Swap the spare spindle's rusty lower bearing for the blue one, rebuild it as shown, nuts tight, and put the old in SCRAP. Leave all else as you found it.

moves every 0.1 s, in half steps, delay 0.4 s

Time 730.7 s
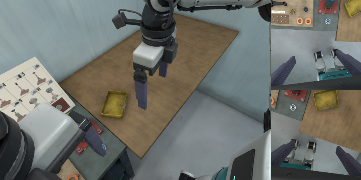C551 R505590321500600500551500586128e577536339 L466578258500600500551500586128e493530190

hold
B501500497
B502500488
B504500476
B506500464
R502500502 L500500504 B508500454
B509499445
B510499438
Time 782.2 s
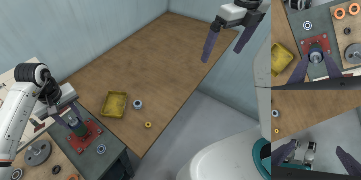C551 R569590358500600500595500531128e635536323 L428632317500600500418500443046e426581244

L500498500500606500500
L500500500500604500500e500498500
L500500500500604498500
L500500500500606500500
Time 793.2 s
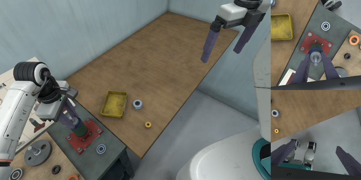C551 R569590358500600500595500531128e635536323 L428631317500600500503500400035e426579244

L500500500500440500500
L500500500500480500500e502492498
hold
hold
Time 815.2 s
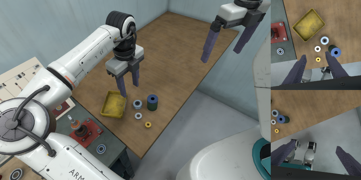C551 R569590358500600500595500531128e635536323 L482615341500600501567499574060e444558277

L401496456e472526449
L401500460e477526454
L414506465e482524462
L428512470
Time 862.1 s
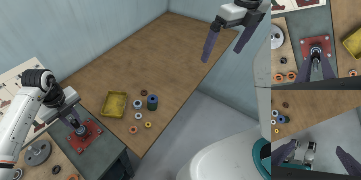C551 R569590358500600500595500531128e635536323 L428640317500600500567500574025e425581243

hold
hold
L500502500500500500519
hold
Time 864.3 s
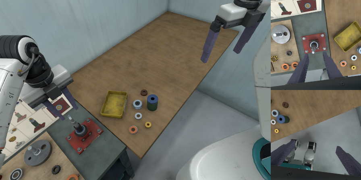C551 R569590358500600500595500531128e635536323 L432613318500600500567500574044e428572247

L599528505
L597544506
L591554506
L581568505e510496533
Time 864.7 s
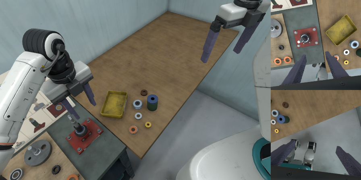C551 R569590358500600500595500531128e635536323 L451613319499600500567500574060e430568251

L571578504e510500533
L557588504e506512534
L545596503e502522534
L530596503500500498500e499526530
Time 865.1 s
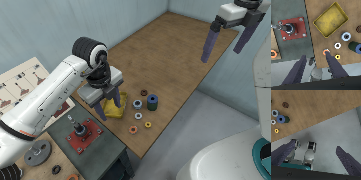C551 R569590358500600500595500531128e635536323 L470621320499600500567501574060e431567257

L516588502e498528522
L506566501
L502542500
L500520500
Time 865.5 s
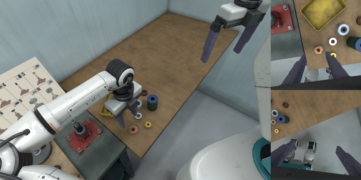C551 R569590358500600500595500531128e635536323 L483640321499600500567501574060e433569265

L500506500
hold
L500500500
L500502500
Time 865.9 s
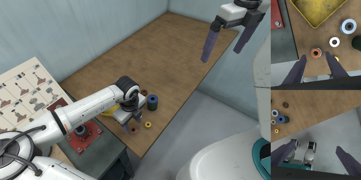C551 R569590358500600500595500531128e635536323 L485655321500600500567501574060e433574270

L500512500
L500522500
L500530500
L500536500
L500530500
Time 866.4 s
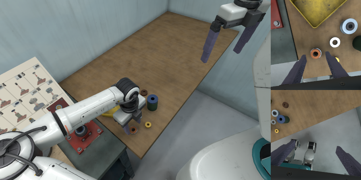C551 R569590358500600500595500531128e635536323 L485656321500600500567500574060e433574270

L500520500
L500510500
hold
hold
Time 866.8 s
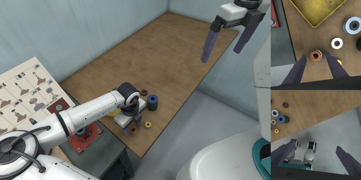C551 R569590358500600500595500531128e635536323 L485663321500600500567500574060e433577271

L500500500500500500460
L500500500500500500460
L500500500500500500460
L500500500500500500460
L500500500500500500490
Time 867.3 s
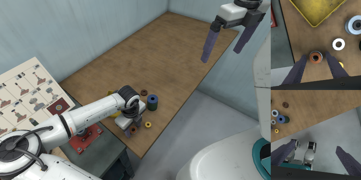C551 R569590358500600500595500531128e635536323 L485666321500600500567500574060e433578272

L500500500500500500490
L500500500500500500490
hold
hold
hold
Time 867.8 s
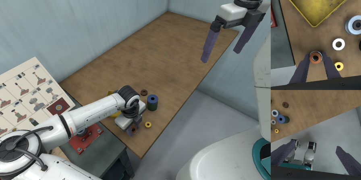C551 R569590358500600500595500531128e635536323 L485666321500600500567500574039e433578272

hold
L500488500
L500470500
L500450500e501474488
L498432500e502468484
L492416501e502470480
L484406500e499472472
L474406499e499474470
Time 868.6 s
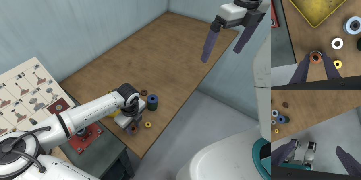C551 R569590358500600500595500531128e635536323 L485661321500600500567500574039e432577271

L464410498e497478468
L453414497e497484468
L443420496e495490468
L433428497e495494468
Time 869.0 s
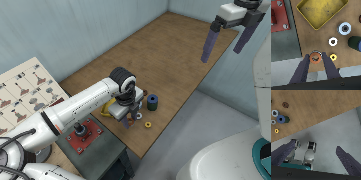C551 R569591358500600500595500531128e635536323 L483642321500600500567500574039e433571266

L425438496
L417450495
L411458496
L407468496
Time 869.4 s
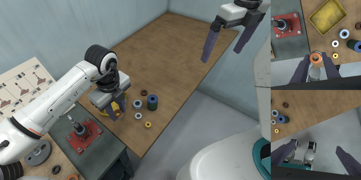C551 R569590358500600500595500531128e635536323 L471623320500600500567500574039e432567258

L409480498e494506483
L417492497e496504484
L429498498
L437508497
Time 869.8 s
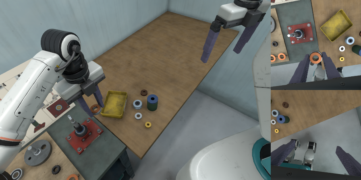C551 R569590358500600500595500531128e635536323 L453612319501600500567499574039e430568252

L445516498
L462520498
L480518500
L492510501
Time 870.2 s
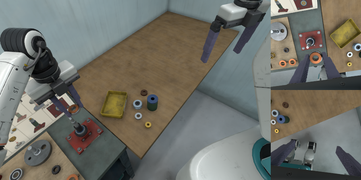C551 R569590358500600500595500531128e635536323 L435611318501600500567500574039e429570248

L498504500
hold
hold
L500512500
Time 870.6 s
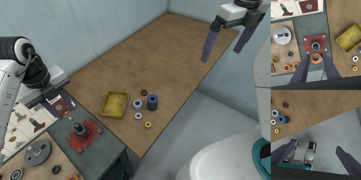C551 R569590358500600500595500531128e635536323 L428615318500600500567500574039e428573247

L502526500
L500536500
L500542500
L500544500
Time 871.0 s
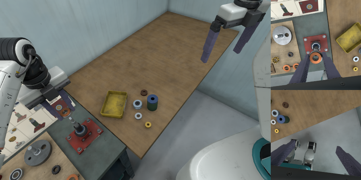C551 R569590358500600500595500531128e635536323 L428615318500600500567500574039e428573247

L500542500
L500542500
L500542500
L500540500e497510492
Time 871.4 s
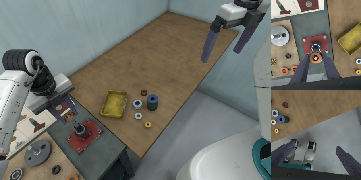C551 R569590358500600500595500531128e635536323 L428625318500600500567500574039e426577245

L500536500e499504490
L500528502
L500518502
L500508502
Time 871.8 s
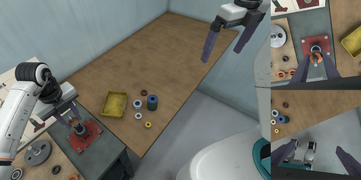C551 R569590358500600500595500531128e635536323 L428634317500600500567500574039e426580244

hold
hold
L500500500
hold
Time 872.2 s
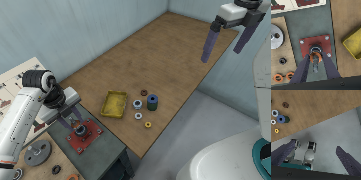C551 R569590357500600500595500531128e635536323 L428639317500600500567500574039e425581243

hold
hold
L500500502500500500519
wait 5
L500494498
L500480500
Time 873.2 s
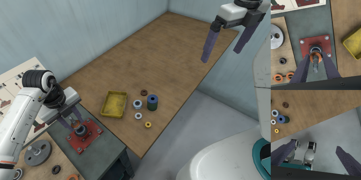C551 R569590358500600500595500531128e635536323 L428639317500600500567500574047e425581243

L500460500
L500434500
L500420500
L500424500
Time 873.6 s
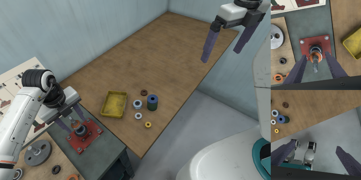C551 R569590358500600500595500531128e635536323 L428637317500600500567500574058e426581243

L502438502
L509454505
L521468510e509476513
L540478516e510474517
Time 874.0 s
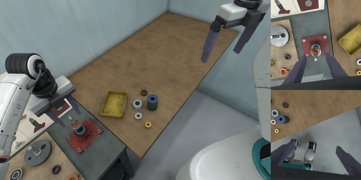C551 R569590358500600500595500531128e635536323 L428623317500600500567500574058e426577245

L555484522500500500516
L566488529
L576494532
L588496537
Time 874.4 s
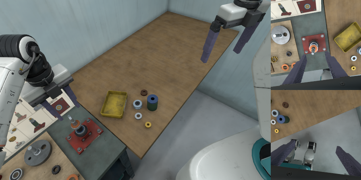C551 R569590358500600500595500531128e635536323 L433613320500600500567500574058e429571249

L595500540e527470549
L597504542e532470551
L597508542e532476555
L597512542e535480559
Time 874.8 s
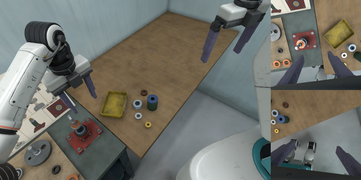C551 R569590358500600500595500531128e635536323 L447611326499600500567501574074e431567255

L597516542e538484558
L595522542e542486558
L593528540e547492559
L591534538e547498559
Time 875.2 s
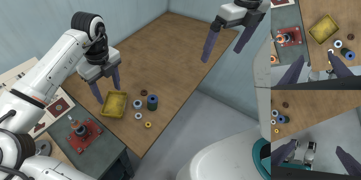C551 R569590358500600500595500531128e635536323 L469612335499600500567501574074e438561267

L588542537e546504557
L582554535e546510555
L570566531e539518548
L551574523
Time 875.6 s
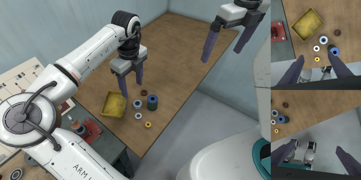C551 R569590358500600500595500531128e635536323 L490618345499600499567501574074e448558281

L532570515
L515554506
L502536502
hold
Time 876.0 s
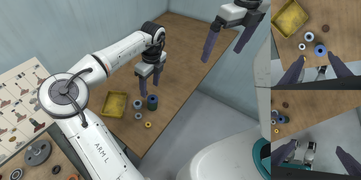C551 R569590358500600500595500531128e635536323 L507631352499600499567501574074e458560294

hold
L500500500
hold
L500504500
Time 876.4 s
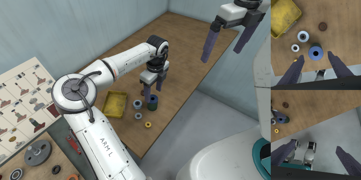C551 R569590358500600500595500531128e635536323 L510641353500600500567500574074e460565298

L500514500
L500528500
L500542500
L500548500
L500546500e501516508
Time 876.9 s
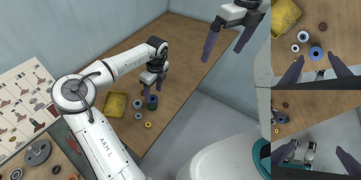C551 R569590358500600500595500531128e635536323 L510642353500600500567500574074e459565298

L500540500e503510506
L500530500
L500518500
hold
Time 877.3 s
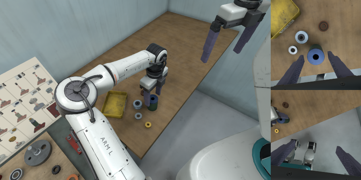C551 R569590358500600500595500531128e635536323 L510650353500600500567500574074e459569300

hold
L500500500500500500460
L500500500500500500460
L500500500500500500460
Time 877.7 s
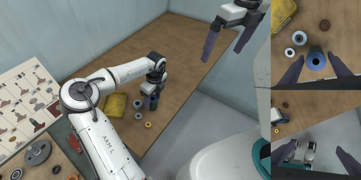C551 R569590358500600500595500531128e635536323 L510657353500600500567500574074e459571301

L500500500500500500460
L500500500500500500490
L500500500500500500490
L500500500500500500490
hold
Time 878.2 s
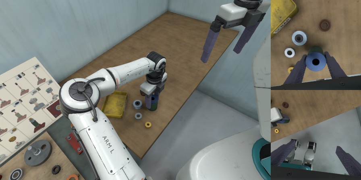C551 R569590358500600500595500531128e635536323 L510657353500600500567500574054e459572301

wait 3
L500482500
L500460500
L498428500
L492404497
L479394492
L466396486e484458464
L451404479e477462456
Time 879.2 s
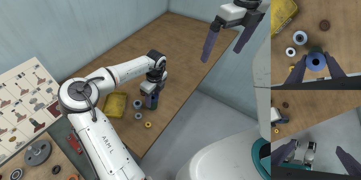C551 R569591358500600500595500531128e635536323 L510654353500600500567500574054e459570300

L441412474e471470451
L430422469e464480448
L422430468e462486446
L416442465e460494446
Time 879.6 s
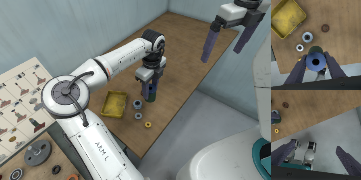C551 R569590358500600500595500531128e635536323 L505632351500600500567500574054e457562294

L411450461e460500444
L409458460e462506444
L407464460e466508445
L403470460e468512445
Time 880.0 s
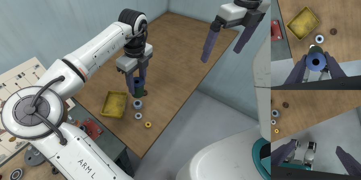C551 R569590358500600500595500531128e635536323 L490615345500600500567500574054e449557282

L403476460e468516447
L403482458e472516449
L403486458e480508446
L409494462e485508451
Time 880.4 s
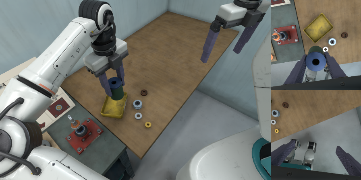C551 R569590358500600500595500531128e635536323 L470606336500600500567500574054e440558269

L418498465e486512461
L428504470
L439508476
L456514483
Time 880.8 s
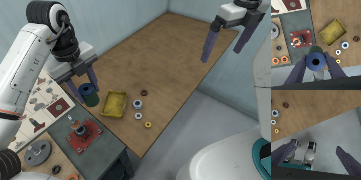C551 R569590358500600500595500531128e635536323 L448602326500600500567500574054e434561257

L472516487
L487510493
hold
hold
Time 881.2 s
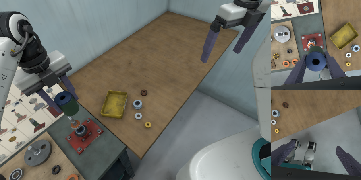C551 R569590358500600500595500531128e635536323 L432603319500600500567500574054e431565250

hold
hold
hold
hold
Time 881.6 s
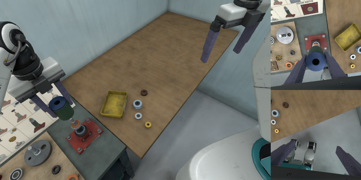C551 R569590358500600500595500531128e635536323 L428606317500600500567500574054e430568248

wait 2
L502510500
L502526500
L500538498
L500542498
L502542500
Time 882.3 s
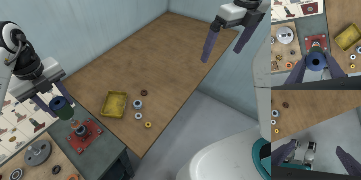C551 R569590358500600500595500531128e635536323 L428607318500600500567500574054e430568248

L502542500
L500542500
L500542500e495514492
L502542500e497510492
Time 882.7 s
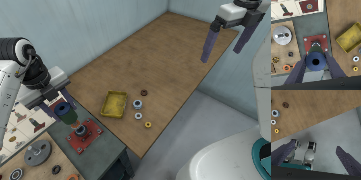C551 R569590358500600500595500531128e635536323 L428616317500600500567500574054e428572246

L502542498e497510492
L500542500
L500542500
L500540500
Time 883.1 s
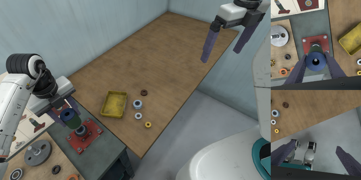C551 R569590358500600500595500531128e635536323 L428628317500600500567500574054e427576244

L502536500
L502528500
L500516498
L500506500
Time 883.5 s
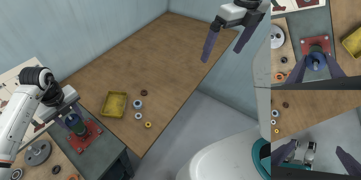C551 R569590358500600500595500531128e635536323 L428637317500600500567500574054e426579243

hold
hold
hold
L500496500
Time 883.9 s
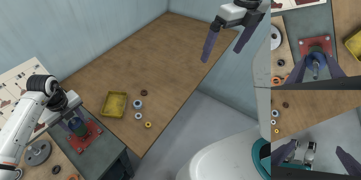C551 R569590358500600500595500531128e635536323 L428643317500600500567500574054e425581242

hold
hold
hold
L500500500500500500518
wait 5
L500494500
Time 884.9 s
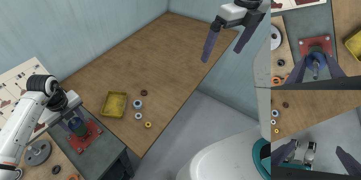C551 R569590358500600500595500531128e635536323 L428643317500600500567500574054e425581243

L500480500
L502460500500494500500
L502436500500480500500
L500418500500464500500
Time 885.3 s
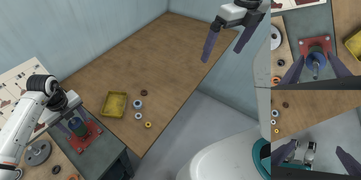C551 R569590358500600500595500531128e635536323 L428643317500600500567500574072e425581243

L500418500500448500500
L500426500500438500500e511464509
L500440500500434500500
L508452501498432500500
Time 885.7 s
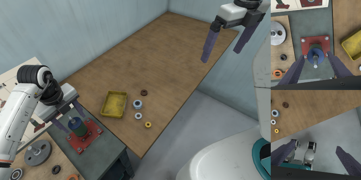C551 R569590358500600500595500531128e635536323 L428632317500600500559500581072e426579243

L525466507498432500500
L540476516500434500484
L550484519500434500500
L563492521500434500500e514472519
